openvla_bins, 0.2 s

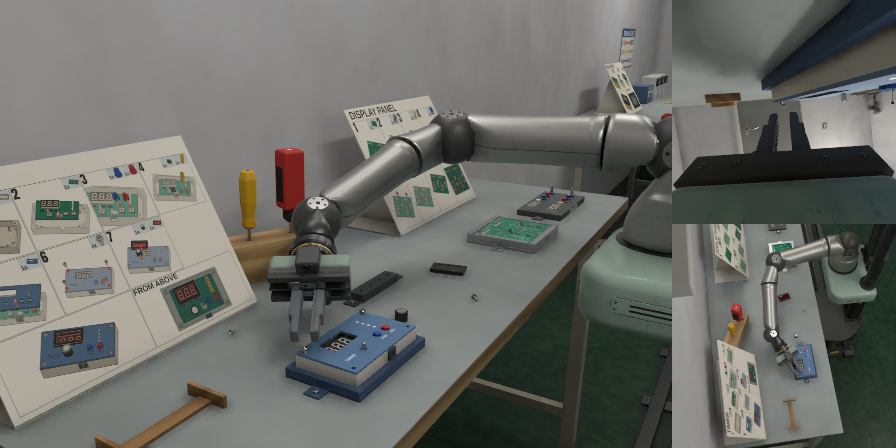R -40 135 822, -4 62 -78, 100 -3 -8, 15. Base. Camera 422, 0 -96 -28

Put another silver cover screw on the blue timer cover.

128 117 125 128 128 128 34 128 128 128
